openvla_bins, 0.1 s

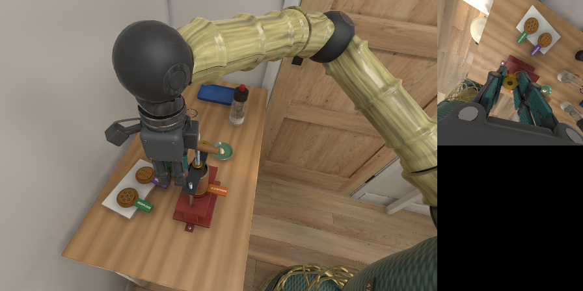R -89 49 428, -7 62 78, 3 -78 62, 26. Camera 628, 7 -62 -78

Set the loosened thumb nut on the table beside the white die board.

117 127 135 124 154 163 1
